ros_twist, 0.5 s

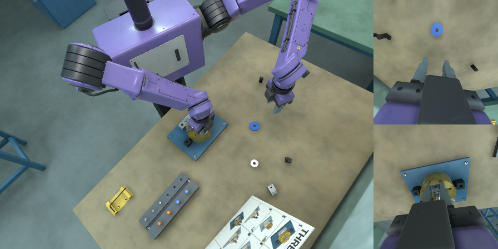R 338 36 86, 0 0 -100, 36 -93 0, 22. L 401 309 131, 0 0 -100, -99 15 0, 40. Base. Camera 678 -67 898, -44 6 -90, 43 89 -15

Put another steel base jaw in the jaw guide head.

right_twist: {linear: {x: 0.000, y: 0.000, z: -0.005}, angular: {x: 0.00, y: 0.00, z: 0.00}}
right_gripper: {position: 0.013}
left_twist: {linear: {x: 0.000, y: 0.000, z: 0.000}, angular: {x: 0.00, y: 0.00, z: 0.00}}
left_gripper: {position: 0.040}
cmd_vel: {linear: {x: 0.000, y: 0.000}, angular: {z: 0.000}}
